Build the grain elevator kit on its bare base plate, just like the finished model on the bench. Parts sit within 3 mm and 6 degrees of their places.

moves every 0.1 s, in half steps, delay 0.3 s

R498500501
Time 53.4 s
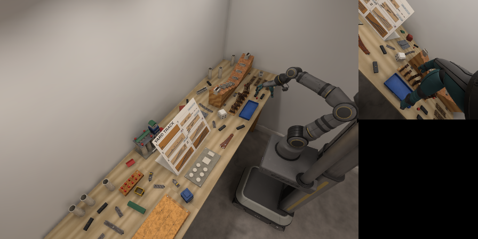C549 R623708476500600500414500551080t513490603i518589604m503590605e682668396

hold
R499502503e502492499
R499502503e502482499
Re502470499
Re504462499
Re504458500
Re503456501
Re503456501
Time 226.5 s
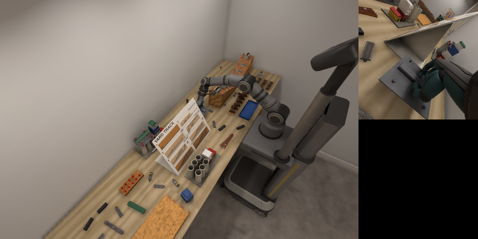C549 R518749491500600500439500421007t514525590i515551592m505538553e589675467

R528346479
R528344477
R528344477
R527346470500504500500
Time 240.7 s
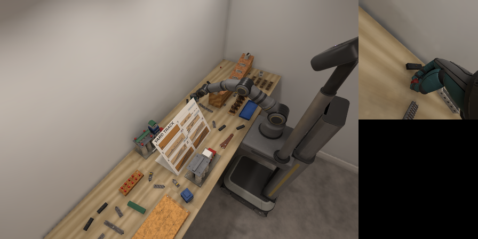C549 R508761522500600500430500571006t512528605i518547606m503546605e583678463

hold
R501478491500498500500
R500452478500496500500
R498412460500492500500
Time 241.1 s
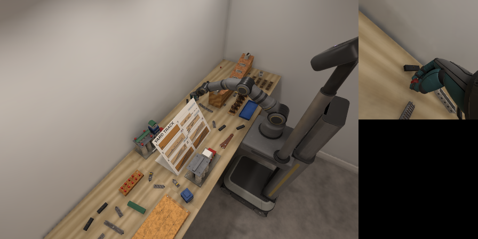C549 R508760522500600500430500571006t512528605i518547606m503546605e583678463

R495384448500488500500
R496362439500486500500
R497352435500484500500t502507498
R495348431498484501500t502508498
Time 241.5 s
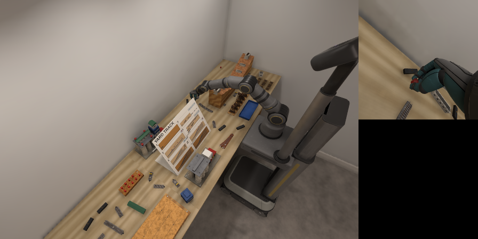C549 R507748517499600500427499569006t512528605i518547606m503546605e587670459

R495346429498484501500
R495348429498484501500i499494498
R495352425500482500500
R493366408500482500500
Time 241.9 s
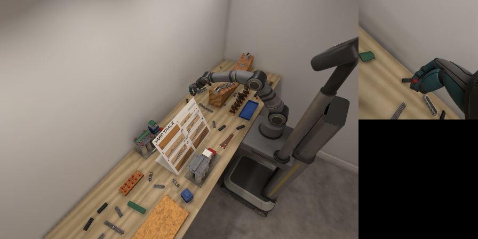C549 R506722505499600500421499561006t512528605i518547606m503546605e595660452

R492384388500480500500
R490416365498478501500
R490448350498476501500
R489476340498476501500
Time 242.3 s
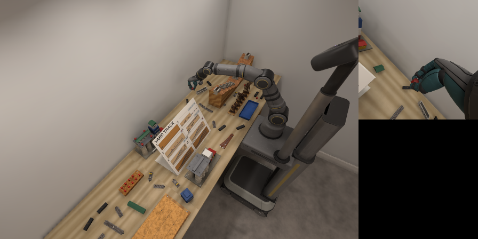C549 R505698489499600500415499552006t512528605i518548606m503546605e601654446

R487490336498476501500
R487496334498476501500
R487500334498476501500
R489500333498476501500
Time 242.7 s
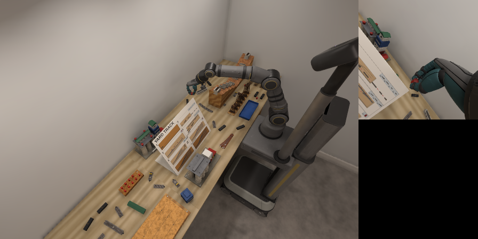C549 R503691462498600499408498540006t512528605i518548606m503546605e606651439

R487500336498476501500
R487502336498476501500
R487506336498476501500
R488520338498476501500
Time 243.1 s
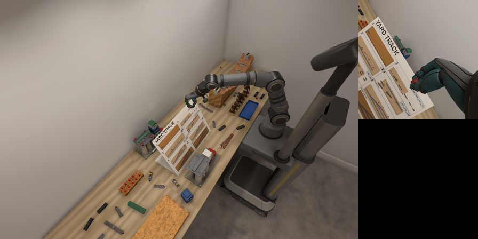C549 R501691433498600499404498526006t512528605i518548606m503546605e606651434

R489538342498474501500
R490564354498474501500
R490586365498474501500
R490606378498474501500
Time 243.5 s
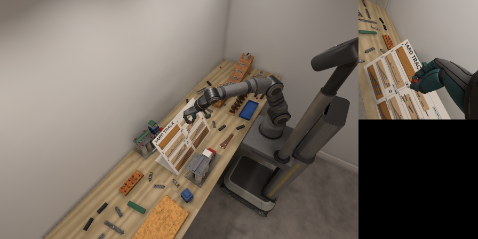C549 R498694404498600498401498512006t512528605i518548606m503546605e601654428

R491618386499474503500
R494624393497474503500
R494622406496476501500
R497604435498484501500
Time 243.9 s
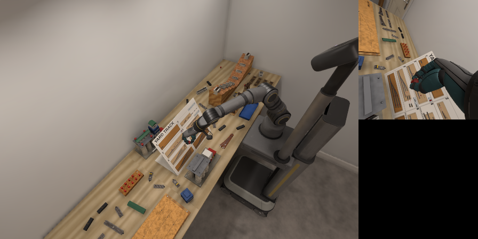C549 R496711381498600497400498496006t513528605i518548606m503546605e594659421

R497580465
R500546489
hold
hold
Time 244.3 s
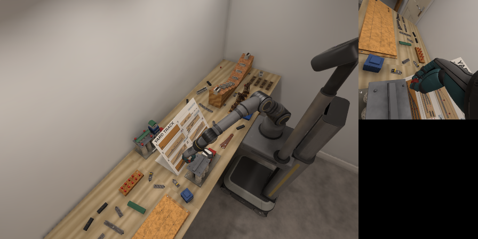C549 R495730368498600496401497485006t513528605i518548606m503546605e588666415

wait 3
R500504504498498501500
R500512506
R500518506
R501520504
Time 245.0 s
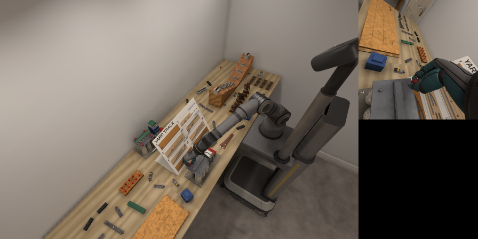C549 R496733367498600496401497485006t513528605i518548606m503546605e587666415

R501518502
R501516502
R501510502
hold
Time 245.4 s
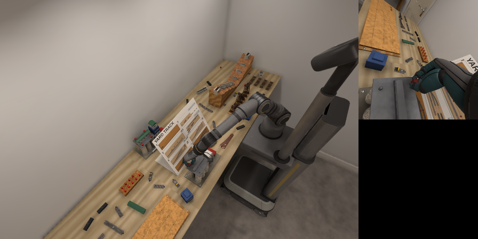C549 R495736368498600495401497484006t513528605i518548606m503546605e587667415

hold
hold
Rt500504499i500497499
Rt500499500i500499500
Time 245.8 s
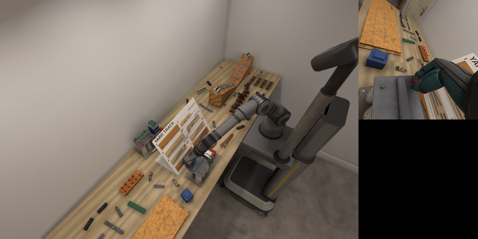C549 R496738368498600495401497484006t512528605i518548606m503546605e587667415

Ri500501500m500501500
Rt500498500i500501500m500502500
Rt500498500i500502500m500503500
Rt500497500i500503500m500504500
Rt500492499i500509499m500509500
Rt501492499i500507499
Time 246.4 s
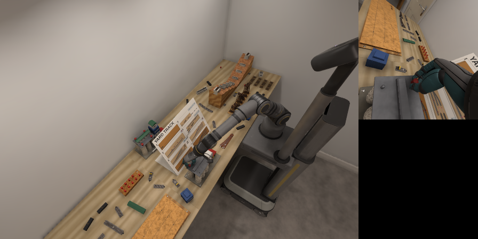C549 R496738368498600495401497484009t512526605i518549607m503547605e587667415

Rt501495499
Rt500501500i500501500
R501488504
R502466506500502500500
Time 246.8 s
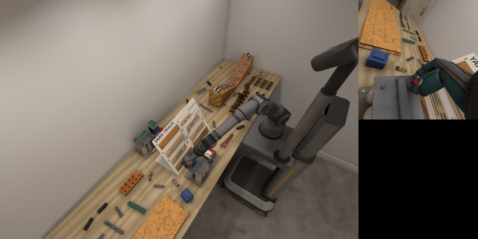C549 R496738368498600495401497484023t513520604i518556606m503556605e587667415

R512450532500514500500t500500501i500501500m500502500
R529444572500536500500t500499500
R547450613500556500500m500501500
R557454635502568499500
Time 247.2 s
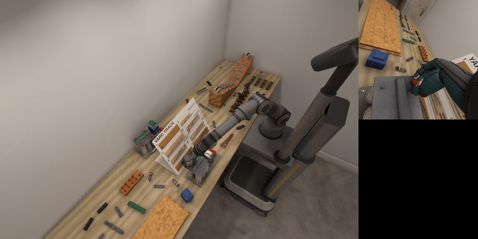C549 R496735368498600495401497485023t513521604i518557606m503557605e588665415

R558458643501572497500
R559460645501574497500
R559460646501574497500
R562462648502574499500
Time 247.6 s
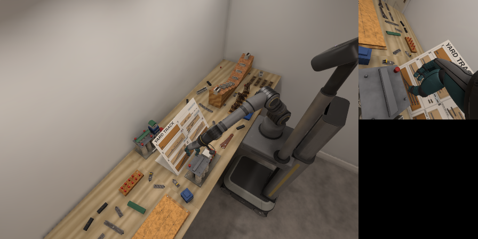C549 R503727386496600496401497517025t512520604i518558606m503558605e601655418

R563466651501574497500
R564470653501572497500
R565476655501568497500
R566484657501564497500
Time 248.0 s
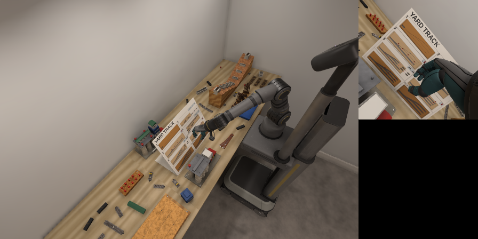C549 R514720411496600498418498557025t512520604i518558606m503558605e611650424

R566490659501562497500
R566496659501558497500
R566498659501556497500
R566500657501554497500
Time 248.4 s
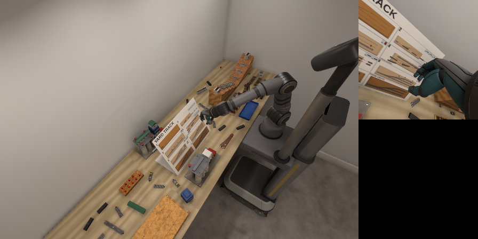C549 R525716437496600499447499585025t512520604i518558606m503558605e618647430

R566500657501556497500
R565500655501554497500
R567500654502554499500
R569500654500554500500
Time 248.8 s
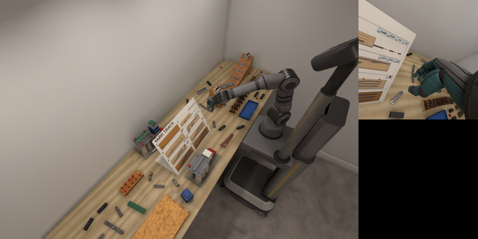C549 R536716464497600500478499597025t512520604i518558606m503558605e621646434

R574498652500554500500
R581498647499554498500
R591500641501554497500
R603500632501554497500
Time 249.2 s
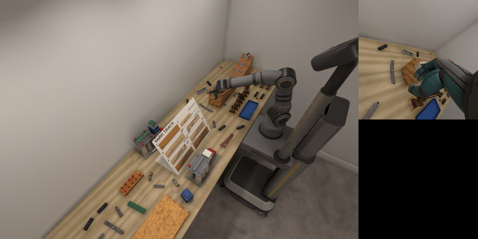C549 R548716491498600501511499599025t512520604i518558606m503558605e618647436

R612500622500554500500
R620498615500552500500e469514526
R623500612500552500500
R625500611500550500500
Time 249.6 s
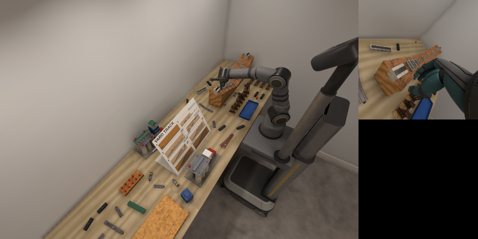C549 R564716515500600501542499591025t512520604i518558606m503558605e612649440

R627500610500552500500
R627500610499552498500
R626500608501552497500
R626502608500550500500
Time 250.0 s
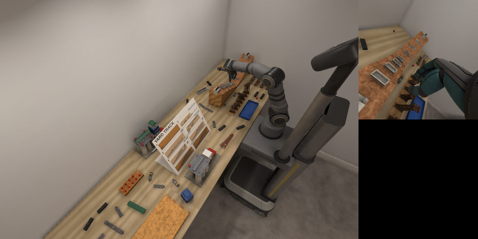C549 R586716535499600500568500573025t512520604i518558606m503558605e606653448

R624512607500548500500
R618530609500548500500
R598564600502540499500
R570604585502530499500
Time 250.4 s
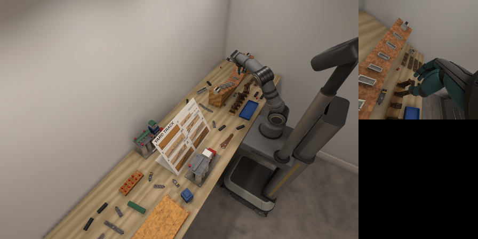C549 R608716553500600500587500549025t512520604i518558606m503558605e602662465

R541634564502518499500
R516650547
R503638531
R497608516
